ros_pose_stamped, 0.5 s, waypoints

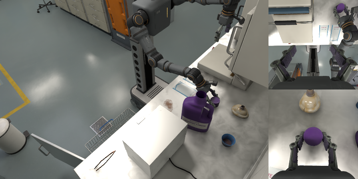R 749 -220 907, 69 13 -72, 18 -98 -1, 56. L 607 -19 1218, -1 0 -100, 0 -100 0, 106. Camera 1003 -1028 1926, -53 40 -75, 70 71 -11
right_pose: {position: {x: 0.7488, y: -0.2204, z: 0.9069}, orientation: {x: -0.923, y: -0.081, z: -0.375, w: 0.036}}
right_gripper: {position: 0.0563}
left_pose: {position: {x: 0.6074, y: -0.0185, z: 1.2177}, orientation: {x: -1.000, y: 0.000, z: 0.003, w: 0.002}}
left_gripper: {position: 0.1060}

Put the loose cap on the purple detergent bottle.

right_pose: {position: {x: 0.7477, y: -0.2397, z: 0.9527}, orientation: {x: -0.923, y: -0.086, z: -0.374, w: 0.032}}
right_gripper: {position: 0.0471}
left_pose: {position: {x: 0.6068, y: -0.0184, z: 1.2176}, orientation: {x: -1.000, y: 0.000, z: 0.002, w: 0.001}}
